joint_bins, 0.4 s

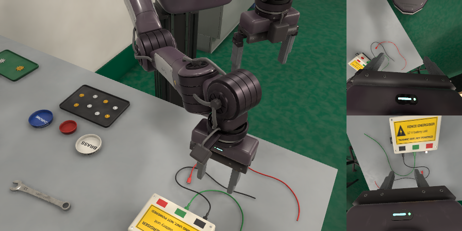R joints 54 -2 3 58 -22 -110 -108, 677 -210 942, 5 -7 -100, -78 -62 0, 55. L joints 125 0 -112 76 -78 39 163, 502 -29 1062, 0 0 -100, 0 100 0, 110. Torso joints 694. Camera 993 -419 1476, -67 25 -70, 35 94 0

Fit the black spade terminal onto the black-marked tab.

126 125 115 150 163 111 104 128 128 128 128 128 128 128 128 255 127
